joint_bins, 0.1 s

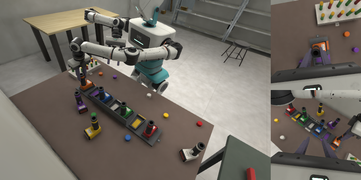R joints 102 33 -80 136 -104 76 63, 370 10 227, 44 42 -80, 69 -72 0, 56. L joints 92 -10 -84 39 -89 88 -27, 571 -80 129, 3 -14 -99, -97 -24 1, 33. Torso joints 301. Base. Camera 779 674 747, -50 -51 -70, -77 63 9

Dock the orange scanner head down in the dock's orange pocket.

128 128 128 128 128 128 128 112 128 128 128 128 128 128 128 0 128 128 128 128
